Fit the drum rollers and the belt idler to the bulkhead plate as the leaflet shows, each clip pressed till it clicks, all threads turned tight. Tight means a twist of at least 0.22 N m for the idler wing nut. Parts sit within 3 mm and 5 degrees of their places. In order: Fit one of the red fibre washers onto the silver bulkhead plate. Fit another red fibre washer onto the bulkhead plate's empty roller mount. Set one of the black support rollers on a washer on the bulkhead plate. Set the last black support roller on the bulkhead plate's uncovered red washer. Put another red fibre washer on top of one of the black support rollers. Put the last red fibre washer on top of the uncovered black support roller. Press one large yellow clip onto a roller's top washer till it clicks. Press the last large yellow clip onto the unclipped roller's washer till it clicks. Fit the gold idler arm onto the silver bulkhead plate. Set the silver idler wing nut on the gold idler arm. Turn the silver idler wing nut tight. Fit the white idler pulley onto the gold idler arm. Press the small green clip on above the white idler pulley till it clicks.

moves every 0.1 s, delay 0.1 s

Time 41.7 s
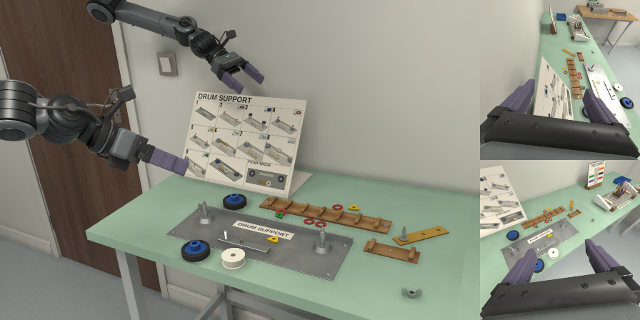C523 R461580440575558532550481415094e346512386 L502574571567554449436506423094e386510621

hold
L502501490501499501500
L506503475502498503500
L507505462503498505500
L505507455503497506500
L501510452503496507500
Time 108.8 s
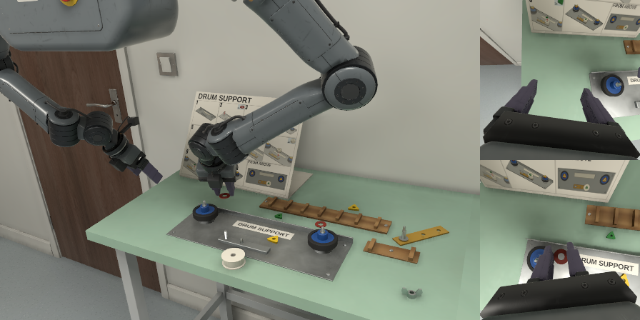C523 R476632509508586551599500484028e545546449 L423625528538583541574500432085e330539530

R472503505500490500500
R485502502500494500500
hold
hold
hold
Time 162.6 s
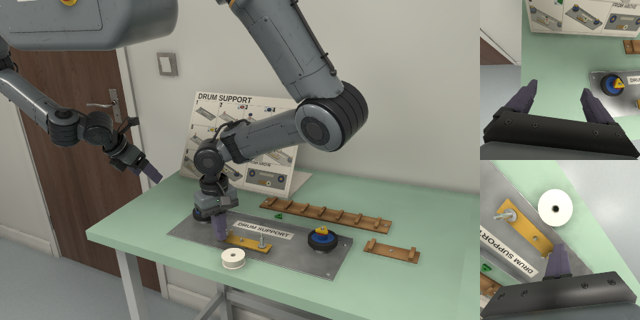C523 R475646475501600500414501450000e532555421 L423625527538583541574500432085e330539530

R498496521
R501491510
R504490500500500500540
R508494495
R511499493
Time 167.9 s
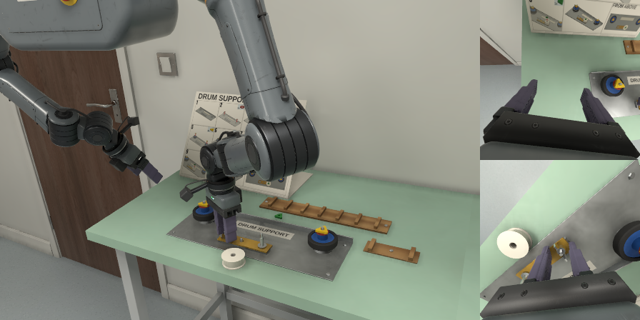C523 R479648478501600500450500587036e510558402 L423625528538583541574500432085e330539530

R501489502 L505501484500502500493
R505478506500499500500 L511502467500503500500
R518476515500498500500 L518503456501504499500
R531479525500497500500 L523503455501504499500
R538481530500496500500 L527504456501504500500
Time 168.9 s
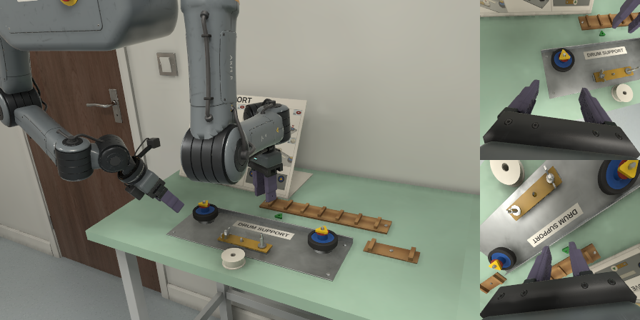C523 R505632496500600500442500581036e484565414 L444628492545581537564500423078e353561510

R548491518500496499500 L536508463500505500500
R550491517500497499500 L538509464500504499500
R551492515500497499500 L539510465500504499500
R550493513500496500500 L539511466500505499500e537504477
R552494511500496500500 L539513468500505499500e541501486
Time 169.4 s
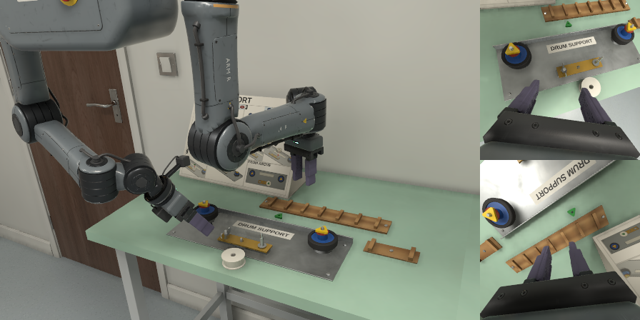C523 R535626506500600500436500577036e484568435 L467634470549580534557500418078e372568493

R552495510500496499500 L537513473500505500500e537499486
R553496508500496499500 L531512479500504500500e527498484
R552497506500496499500 L523511484500503500500
R551498505500496500500e545490516 L512507492
R551499502500496500500
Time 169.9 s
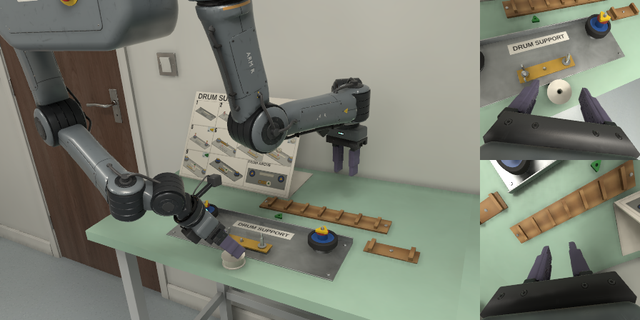C523 R563624511500600500430500571036e502566449 L483641457552580531551501414078e389567484

R550500498500496499500
R547502494500497499500
R538503492500498500500
R528503492500498500500
R514502495
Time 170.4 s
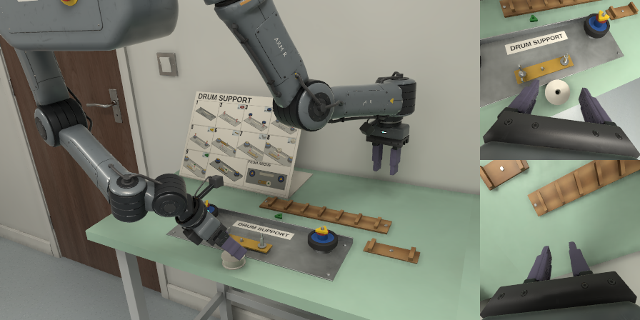C523 R588625509500600500426500567036e525558453 L484641457552580531550500414078e390567484

hold
R499500500
hold
L501501501
L503507503
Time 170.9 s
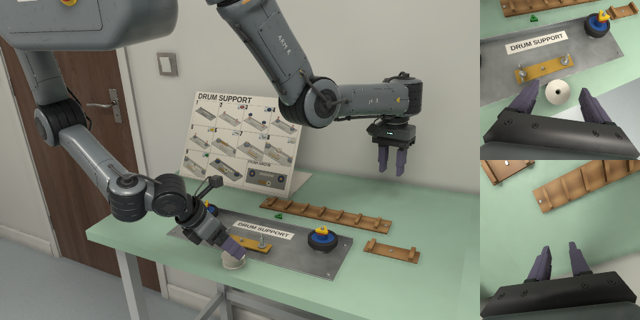C523 R590625508500600500425501566036e528556452 L484641457552580530550500414078e390567484

L506513506
L505516504
L501516501
L499514500
L500510500
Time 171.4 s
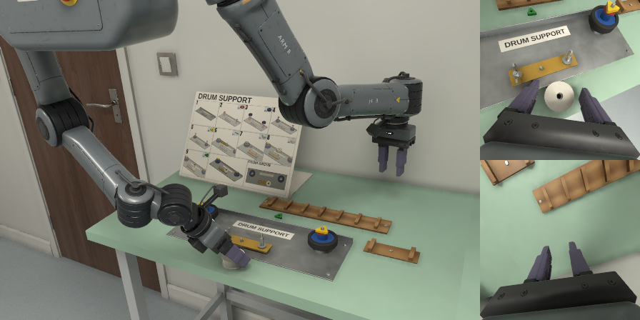C523 R590625508500600500425501566036e528557452 L485648459552580531551500414078e392567482

L501505500
L500502500
hold
hold
L500500500500500500473
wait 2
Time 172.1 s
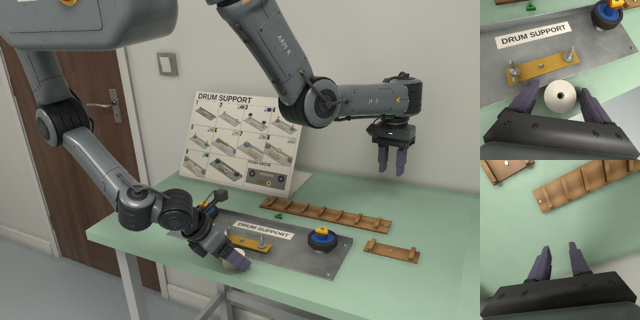C523 R590625508500600500425501566036e528557452 L485650459552580531551500414078e392566481

hold
hold
hold
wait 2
L500500500500500499494
hold
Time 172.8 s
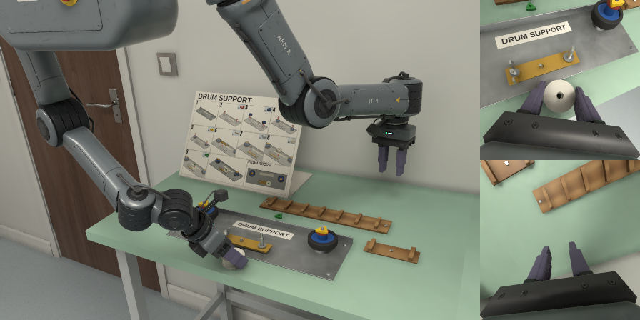C523 R590625508500600500425501566036e528557452 L485650459552580531551500414055e392566481

hold
hold
hold
hold
L501487500500505500500
L505474501500510500500
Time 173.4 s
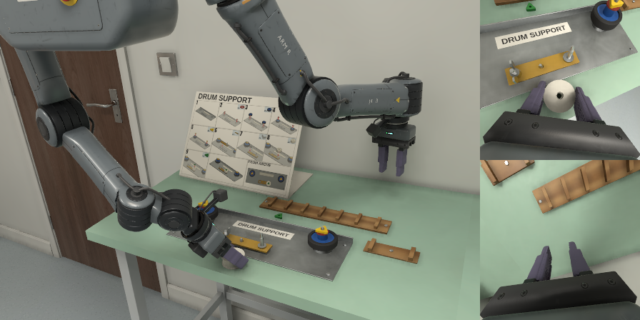C523 R590625508500600500425501566036e528557452 L485650459552580531551500414055e392566481

R500500501 L513467505500516500500e496501542
L521465508500522500500e500498551
L529473513500523500500e505494548
L532484514500522500500e508493535
L528495512499518500500e507495520
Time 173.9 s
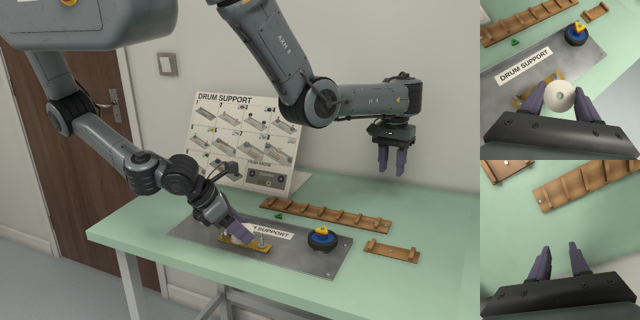C523 R590625508500600500425501566036e528556452 L494635462559580513521500402055e391566502

L520502509499513500500
L511503505
L504501502500502500500
hold
hold
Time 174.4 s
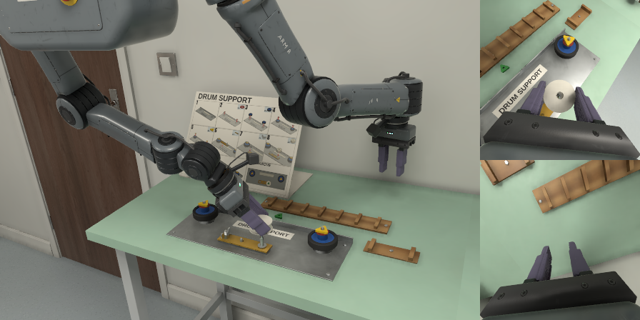C523 R590625508500600500425501566036e528556452 L503634466560580500501500400055e394564508

L500504500
L500509499
L500511499
L500511500
L500514500
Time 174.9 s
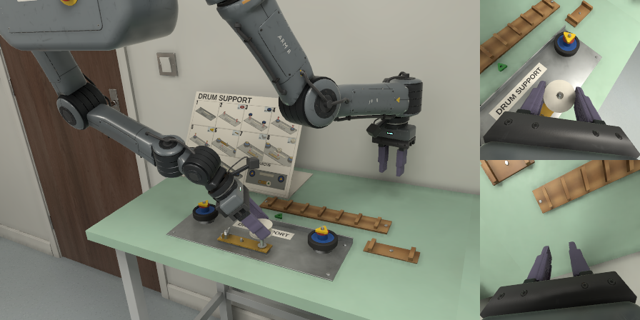C523 R590625508500600500425501566036e528556452 L503636466560580501501500400055e395564507

L500517500
L500515500
L499511500
L499506500
hold
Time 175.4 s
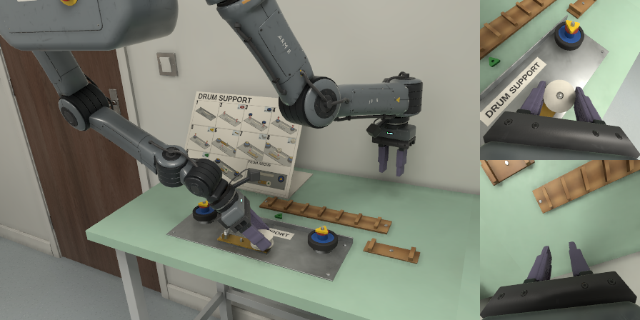C523 R590625508500600500425501566036e528556452 L503644466560580500501500400055e397564505

hold
hold
L500500501500500500515
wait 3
L500500500
hold
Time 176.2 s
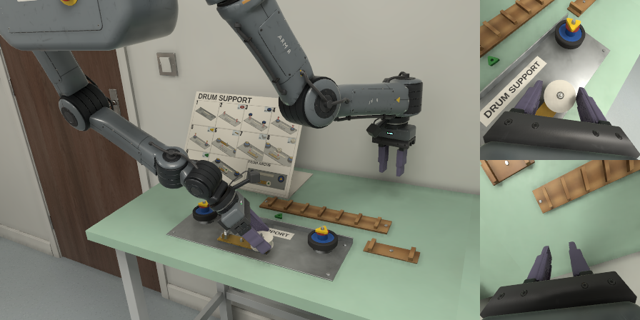C523 R590625508500600500425501566036e528556452 L503645466560580501501500400070e397564505

hold
hold
R493504500500490500500 L500487500
R487508500500480500500 L498473502500499500500
R483510499500474500500 L486468511500495500500e479501514
R481508499500471500500 L475469520500491501500
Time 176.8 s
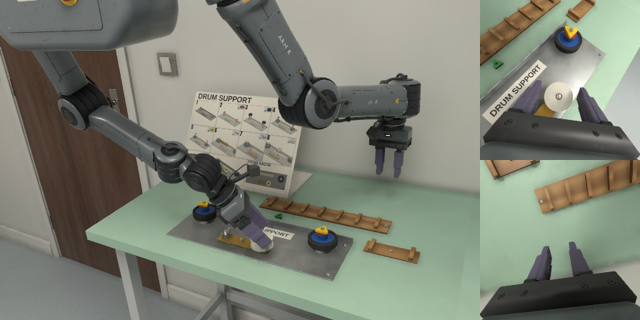C523 R587627508501600500416501555036e528557451 L503639467560580501501500400070e395564507

R478507499500470500500 L465474527500488501500
R478505499500469500500 L460480532500487501500
R479505499500469501500 L457486534500487501500e464494522
R480504499500470501500 L456490534500487500500e465492519
R479503499500471500500 L456493534500487500500
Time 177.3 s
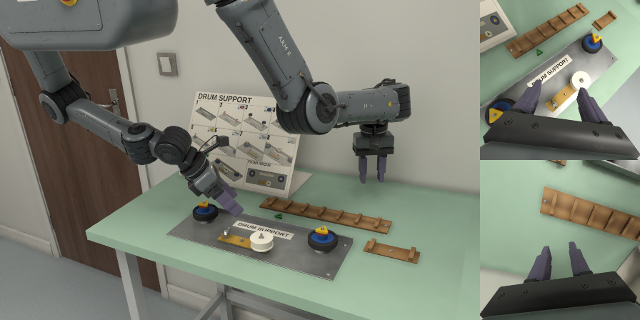C523 R576631507501600500400501500036e526559446 L484626481558581513522500402070e377563518

R478503499500471500500 L455494535500487501500
R478504498500470501500 L455496535500487501500
R479503499500470501500 L455497535500487501500
R479503499500470500500 L456498535500487501500
R479503499500470500500 L455499534500487501500
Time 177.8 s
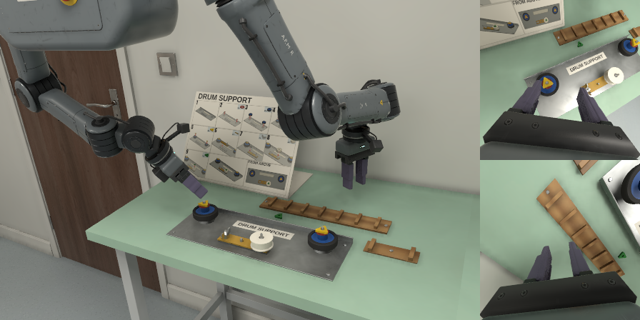C523 R564632507500600500416500445036e527559441 L459623500552581526545499411070e358556528

R478502499500470500500 L455500534500487501500
R478502499500471501500 L456501534500487501500
R479503499500471501500 L456502534500487501500
R479503499500470500500 L458503532500488500500
R478503498500470500500 L465503526500490500500
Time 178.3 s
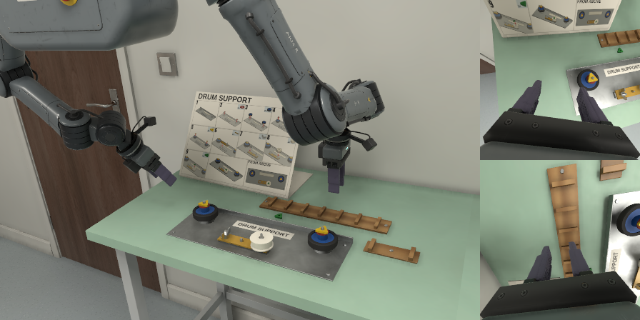C523 R552634506500600500460500408036e528558436 L435623519543582537565500424070e339545532

R478503499500470500500e500500494 L473503519500492501500
R480502499500470500500e500500495 L487502510
R479502499500470500500 L496501503500499500500
R479503499500471500500
R478503499500470501500 L500500500
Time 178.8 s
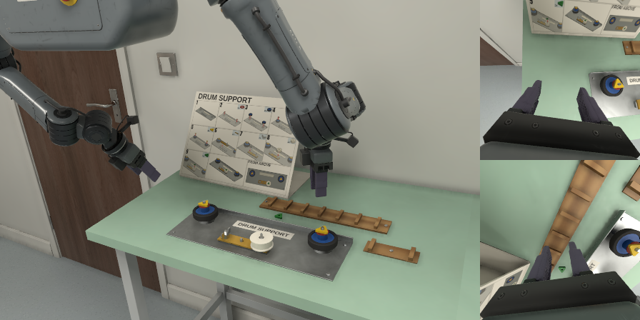C523 R540635505500600500517500401036e529558432 L423624528538583541574500433070e331539533

R478503499500470501500
R479503499500470500500
R479504499500470500500e502499499
R479504499500470500500e501500499
R479505499500470500500
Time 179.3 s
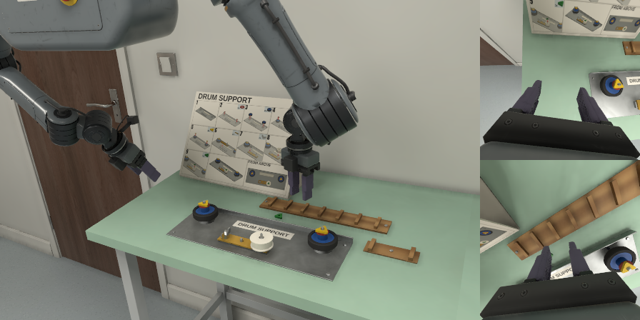C523 R528637505500600500568500427036e532556431 L423624528538583542574500433070e331539533

R480506499500471500500
R481507499500471500500
R481508499500472501500
R484508499500476501500
R488506500500482500500
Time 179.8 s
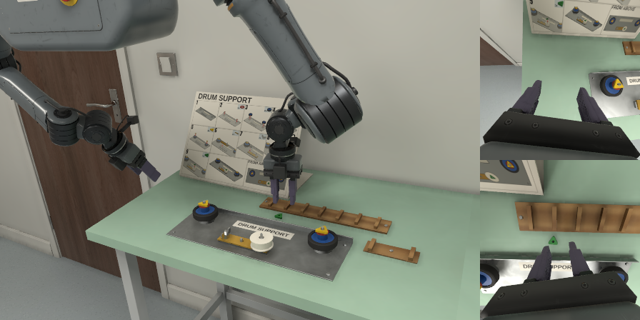C523 R517641504500600500597500475036e534555432 L423624528538583542574500433070e331539533

R493504500500490500500
R498501500
hold
hold
R500512500
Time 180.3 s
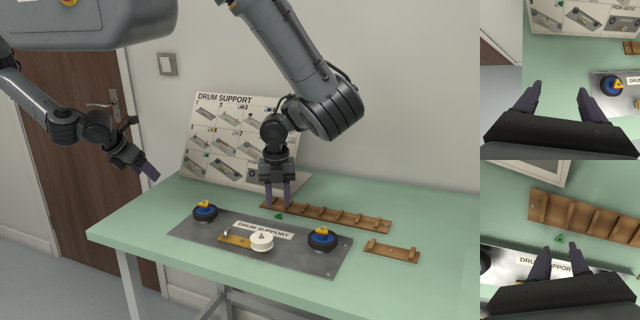C523 R514643504500600500600500492036e534555433 L423624528538583542574500433070e331539533

R500524500
R499523500
R499517500e496502499
R500509500e497502498
hold
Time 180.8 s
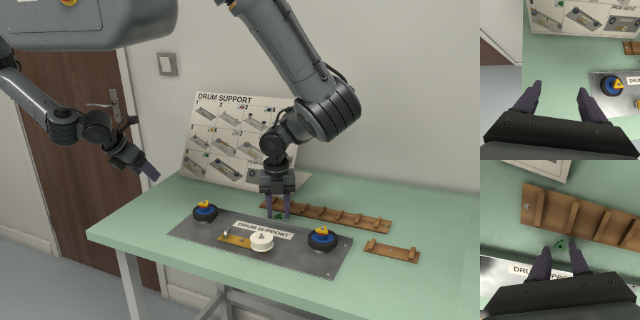C523 R513652504500600500600500492036e533556434 L423624528538583542574500433070e331539533

hold
hold
R500500500500499500474
hold
hold
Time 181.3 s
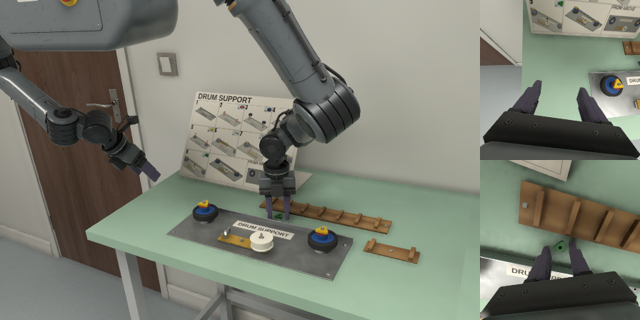C523 R513652504500600500600500493036e533556434 L423624528538583541574500433070e331539533

hold
hold
hold
hold
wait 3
R499485495
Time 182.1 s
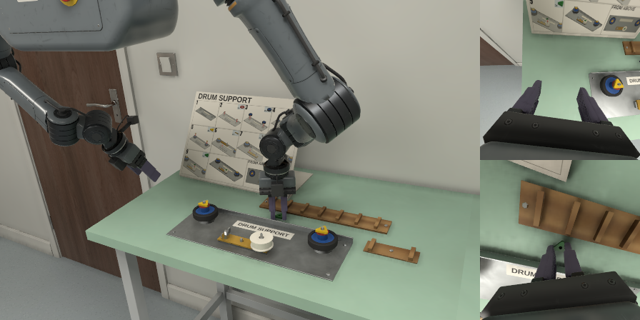C523 R514652504500600500600500493020e533556434 L423624528538583542574500433070e331539533

R496470488500499500500
R492466475500498500500
R488469463500497500500
R484478454499497500500e505490463
R483486449499497500500e505487460
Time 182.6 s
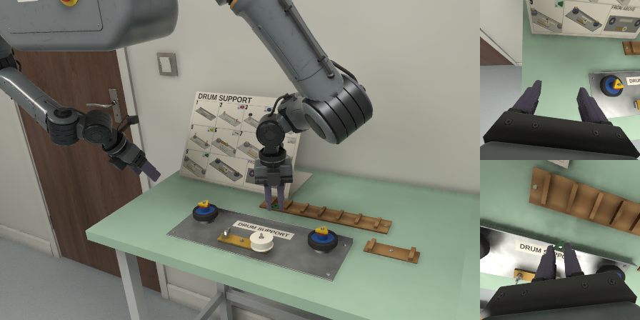C523 R510639494500600501600500496020e536553424 L423624528538583541574500433070e331539533

R482493449499497501500e507483459
R484498452
R487502461500498500500
R490504471
R495503485
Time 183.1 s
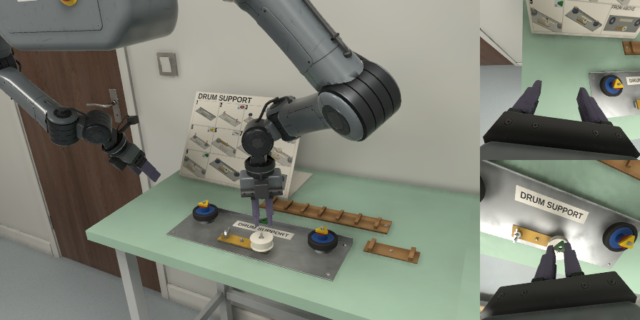C523 R502635468500600500600500500020e540544404 L423624528538583541574500433070e331539533

R498501496
hold
hold
R499506499500499500500
R499512499
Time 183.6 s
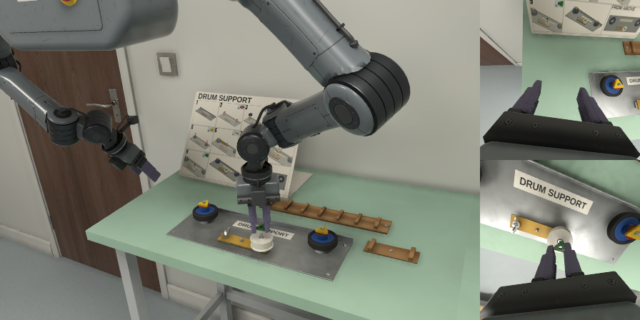C523 R500636464500600500600500501020e541541402 L423624528538583541574500433070e331539533

R499513500
R500511500
R500509500
R500507500
R500508500
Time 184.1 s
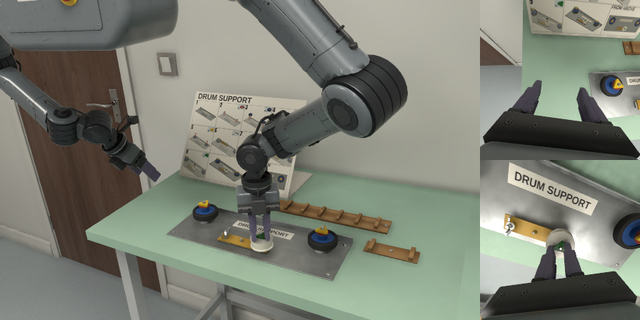C523 R500642464500600500600500502020e540542402 L423624528538583541574500433070e331539533

R500511500
R500513500
R500514500
R500515500
hold
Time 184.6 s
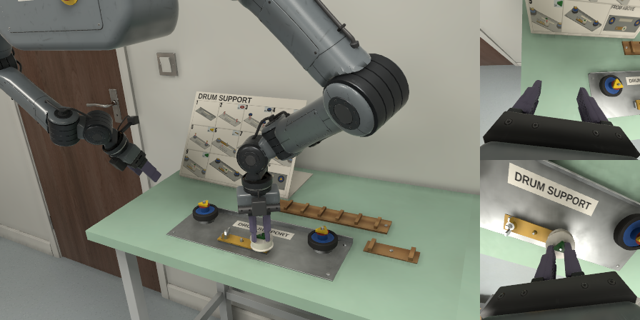C523 R500642464500600501600500502020e541542402 L423624527538583541574500433070e331539532

hold
R500512500
R500508500
R500503499
R500502500
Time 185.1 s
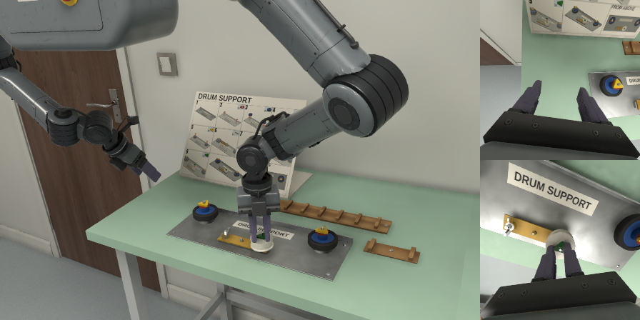C523 R500642464500600501600500502020e541542402 L423624528538583541574500433070e331539532

hold
hold
hold
hold
R500500500
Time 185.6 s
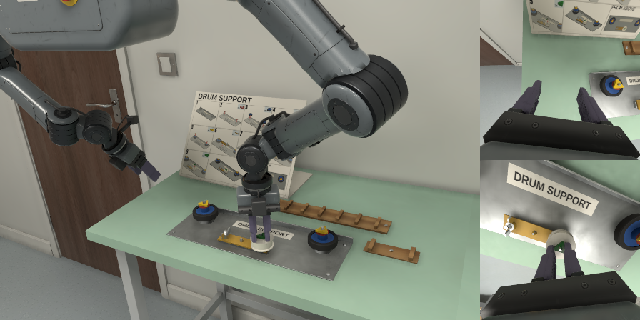C523 R500642464500600500600500502020e541542402 L423624528538583542574500433070e331539533

R500499500
hold
hold
R500498500500500500512
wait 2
R500499499
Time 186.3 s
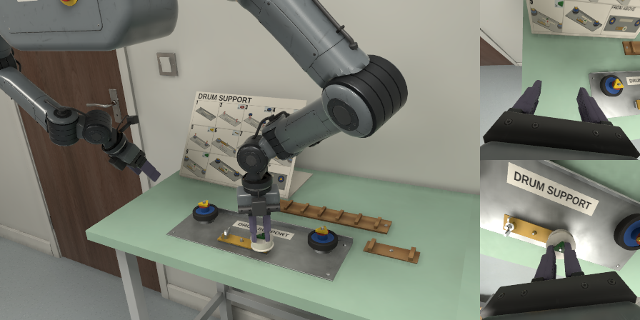C523 R500642464499600500600501502026e541542402 L423624528538583542574500433070e331539533

hold
hold
hold
hold
R499485504506502500500
R498470510512504500500e514477484
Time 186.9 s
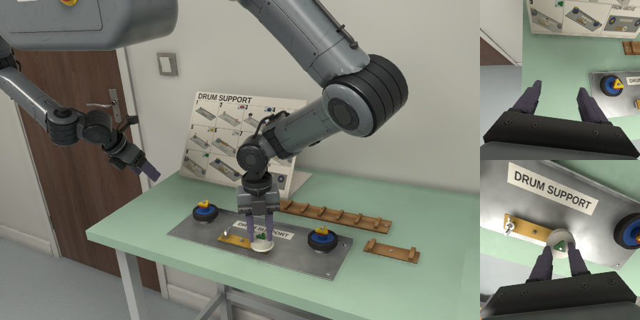C523 R500642464500600500600500502032e541542402 L423624528538583542574500433070e331539533

R496467519516505500500
R492470529519505499500
R490475536521506499500e498495492
R489483541521507498500e484512494
R489490542521507497500e476524499
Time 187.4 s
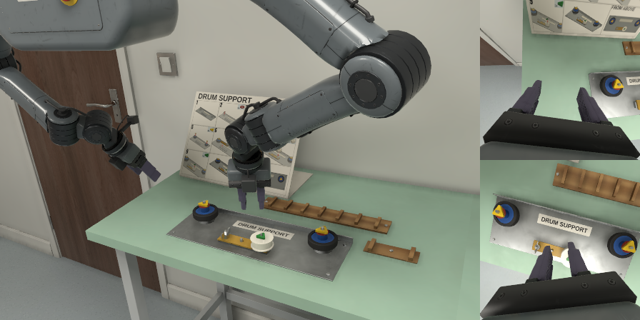C523 R497626477502595530600501492032e545533396 L423624528538583541574500433070e331539533

R491497537518506497500e475526503
R494502528514504497500e478522504
R497503516508502498500
hold
hold
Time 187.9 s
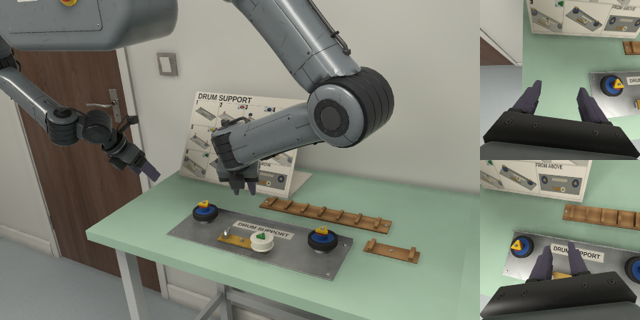C523 R492624493509583555599500483032e535544397 L423624528538583542574500433070e331539533

hold
hold
hold
hold
hold
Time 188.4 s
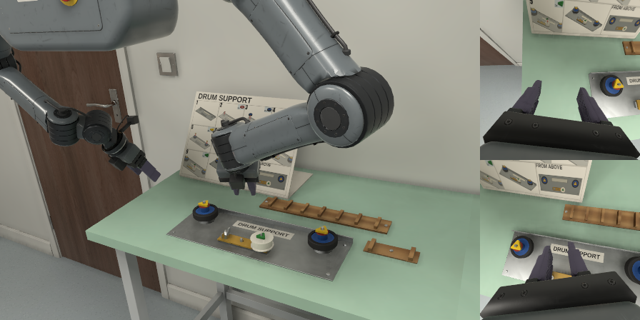C523 R493624493509583555599500483032e534544397 L423624528538583542574500433070e331539533

hold
hold
hold
hold
hold
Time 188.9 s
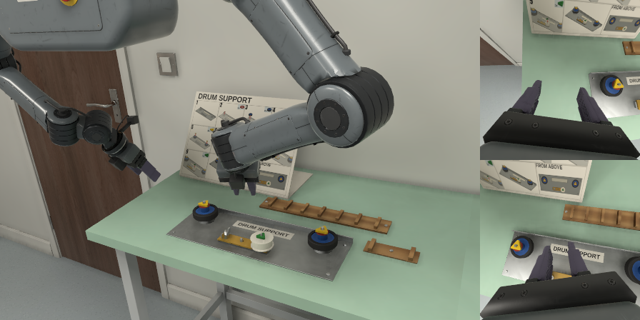C523 R492624493509583555599500483032e534544397 L423624528538583542574500433070e331539533

done
